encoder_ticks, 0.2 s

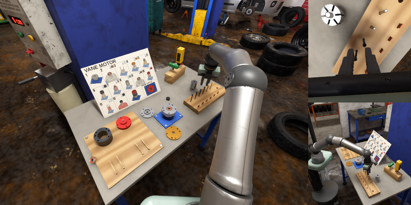R joints 18 49 15 60 -13 66 9, 718 -131 115, 13 -3 -99, -23 -97 0, 21. Torso joints 489. Base. Head 2 45. Camera 14 153 645, 70 3 -71, 4 -100 0
2256,2601,2220,2727,1898,2795,2152,21,489,0,0,2048,2073,2562

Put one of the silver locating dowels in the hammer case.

2260,2670,2206,2608,1898,2824,2149,21,489,0,0,2048,2071,2562
